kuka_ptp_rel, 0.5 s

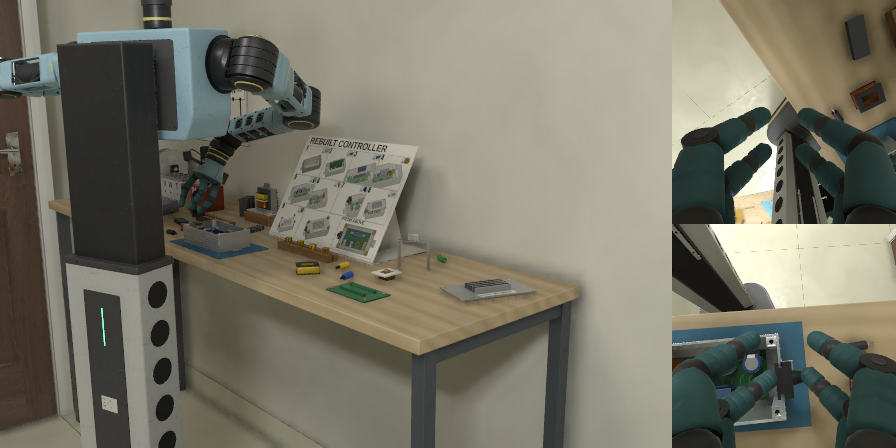R joints 69 -4 -99 72 104 -71 4, 295 145 92, -48 22 -85, 40 91 1, 38, tips 19 -27 131, 19 27 131, -19 23 132, -19 -13 127. L joints 108 106 -119 135 -102 86 -24, 301 378 181, 0 0 -100, 58 -82 0, 21, tips 18 19 131, 19 -19 131, -19 -19 131, -19 19 131. Torso joints 812. Base. Camera -1197 -1167 461, 84 49 -21, 50 -86 -1

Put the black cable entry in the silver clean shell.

R: PTP_REL {A1 2.58, A2 -1.20, A3 -3.87, A4 3.05, A5 -3.54, A6 3.06, A7 5.36}
R: GRIP(37.7)
L: PTP_REL {A1 -0.14, A2 -0.07, A3 -0.22, A4 -0.07, A5 -0.21, A6 -0.29, A7 0.03}
L: GRIP(21.4)
SET_torso({t1 1.6})
